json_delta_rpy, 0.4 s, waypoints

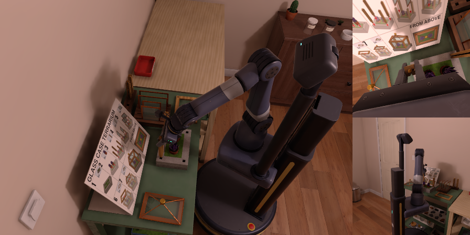R 374 370 182, 41 19 -89, 42 -91 0, 20. Base. Camera 8 924 1143, 30 -57 -77, -85 -52 5

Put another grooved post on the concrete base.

{"arm": {"position": {"x": -1.4, "y": 0.8, "z": -9.5}, "grip": 0.00}, "base": {"forward": 0.1, "left": 0.0, "turn_left": 0.0}}
